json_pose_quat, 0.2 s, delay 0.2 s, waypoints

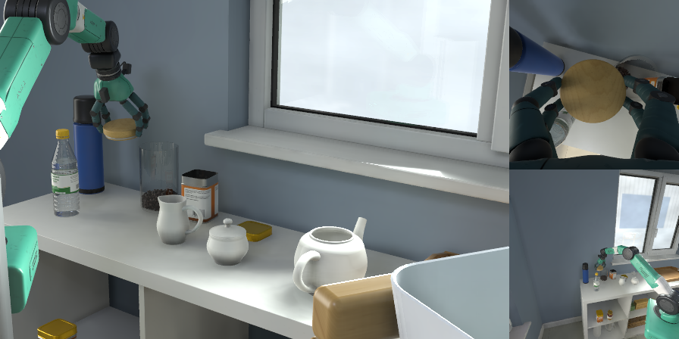R 713 -259 213, 34 -19 -92, -48 -88 0, 88, tips 18 -54 147, 18 50 147, -18 50 147, -18 -54 147. Camera -1106 -274 607, 95 -17 -27, -17 -99 2
{"arm": {"position": [0.713, -0.259, 0.213], "rotation": [0.050, 0.950, -0.243, 0.192], "gripper": 0.088, "thumb": [0.018, -0.054, 0.147], "index": [0.018, 0.050, 0.147], "middle": [-0.018, 0.050, 0.147], "ring": [-0.018, -0.054, 0.147]}}

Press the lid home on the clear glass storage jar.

{"arm": {"position": [0.711, -0.269, 0.218], "gripper": 0.073, "thumb": [0.019, -0.044, 0.148], "index": [0.018, 0.032, 0.147], "middle": [-0.018, 0.030, 0.146], "ring": [-0.018, -0.029, 0.146]}}
